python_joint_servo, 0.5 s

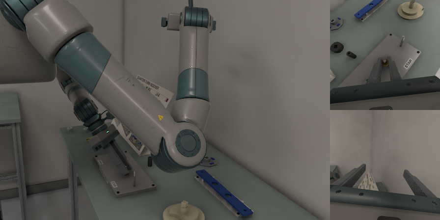R joints 37 27 -21 132 -109 57 -1, 557 -11 551, 39 92 -7, 92 -39 -3, 128. L joints 29 34 -94 126 -5 -68 -122, 360 10 38, 46 -41 -79, -67 -75 0, 21. Torso joints 934. Base. Camera 26 -990 592, 41 86 -30, 91 -42 4
right.servo_j([0.652, 0.474, -0.362, 2.295, -1.899, 0.996, -0.017])
right.gripper.move(0.128)
left.servo_j([0.503, 0.592, -1.644, 2.200, -0.089, -1.193, -2.124])
left.gripper.move(0.021)
torso.move(0.934)
base.move(0.000, 0.000, 0.000)

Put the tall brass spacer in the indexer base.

left.servo_j([0.501, 0.589, -1.645, 2.190, -0.090, -1.187, -2.123])
left.gripper.move(0.038)
